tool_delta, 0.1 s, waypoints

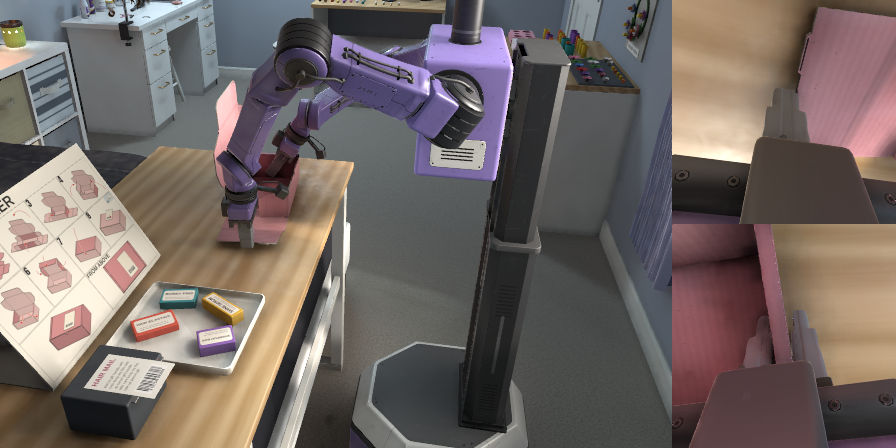R -175 724 1568, -54 83 12, 6 -11 99, 17. L -197 726 1174, 1 99 11, 7 -11 99, 0. Base. Camera 750, 0 50 87, 100 -1 0

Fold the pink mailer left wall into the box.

R494502511496503498491 L501527465477500500500 B500500500
